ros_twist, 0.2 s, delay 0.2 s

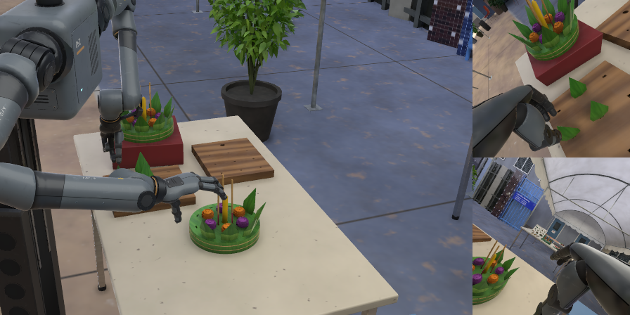R 417 -159 272, 37 35 -86, 76 42 50, 96, tips 17 -13 122, 29 106 123, 6 107 125, -18 107 121. L 101 315 130, 13 -32 -94, 37 -86 35, 26, tips 16 -26 124, 25 -68 125, 6 -68 125, -13 -40 67. Base. Camera 547 -1357 1038, -3 88 -47, 100 5 3

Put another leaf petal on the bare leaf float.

right_twist: {linear: {x: 0.000, y: 0.000, z: 0.000}, angular: {x: 0.00, y: 0.00, z: 0.00}}
right_gripper: {position: 0.096}
right_thumb: {thumb_x: 0.000, thumb_y: 0.000, thumb_z: 0.000}
right_index: {index_x: 0.000, index_y: 0.000, index_z: 0.000}
right_middle: {middle_x: 0.000, middle_y: 0.000, middle_z: 0.000}
right_ring: {ring_x: 0.000, ring_y: 0.000, ring_z: 0.000}
left_twist: {linear: {x: 0.017, y: -0.045, z: -0.131}, angular: {x: 0.00, y: 0.00, z: 0.00}}
left_gripper: {position: 0.026}
left_thumb: {thumb_x: 0.000, thumb_y: 0.000, thumb_z: 0.000}
left_index: {index_x: 0.000, index_y: 0.000, index_z: 0.000}
left_middle: {middle_x: 0.000, middle_y: 0.000, middle_z: 0.000}
left_ring: {ring_x: 0.000, ring_y: 0.000, ring_z: 0.000}
cmd_vel: {linear: {x: 0.000, y: 0.000}, angular: {z: 0.00}}
